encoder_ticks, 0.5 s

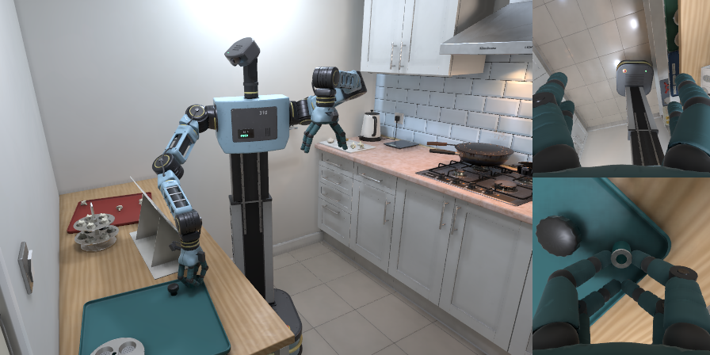R joints 49 33 -61 55 -120 74 58, 549 -302 33, 0 0 -100, -76 65 0, 16, tips 19 -16 131, 19 16 131, -19 7 128, -19 -8 128. L joints 123 32 -105 80 -64 98 -44, 514 162 458, 0 0 -100, 0 -100 0, 112, tips 19 66 131, 19 -66 131, -19 -66 131, -19 66 131. Torso joints 872. Base. Camera 1618 -260 760, -93 19 -33, 21 98 -3
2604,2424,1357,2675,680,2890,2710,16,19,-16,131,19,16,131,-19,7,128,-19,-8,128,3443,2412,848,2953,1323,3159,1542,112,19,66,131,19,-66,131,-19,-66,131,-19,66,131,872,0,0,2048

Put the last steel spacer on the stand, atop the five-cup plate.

2633,2522,1386,2793,717,2978,2714,1,19,-5,127,19,0,124,-19,1,125,-19,-1,125,3443,2413,848,2954,1323,3159,1543,112,19,66,131,19,-66,131,-19,-66,131,-19,66,131,872,0,0,2048
